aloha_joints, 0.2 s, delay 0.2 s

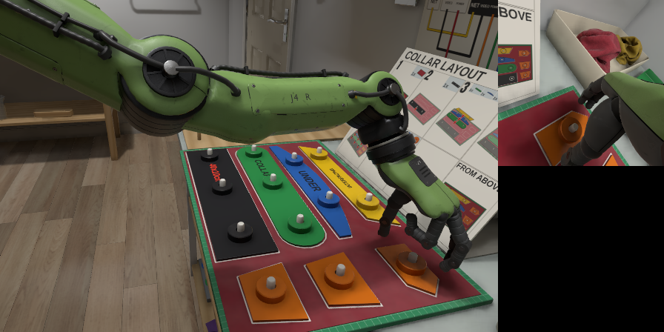R joints 37 47 40 -76 74, 447 -696 56, 0 0 -100, -23 -97 0, 80, tips 15 -1 125, 24 94 126, 7 94 126, -10 40 66. Torso joints 712. Base. Camera -56 -707 397, 76 46 -45, 53 -85 3
[0.644, 0.816, 0.693, -1.325, 1.296, 0.83, 0.015, -0.001, 0.125, 0.024, 0.094, 0.126, 0.007, 0.094, 0.126, -0.010, 0.040, 0.066, 0.712, 0.000, 0.000, 0.000]

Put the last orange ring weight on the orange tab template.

[0.620, 0.823, 1.047, -1.745, 1.425, 0.83, 0.015, -0.001, 0.125, 0.024, 0.094, 0.125, 0.007, 0.094, 0.126, -0.010, 0.041, 0.065, 0.712, 0.000, 0.000, 0.000]
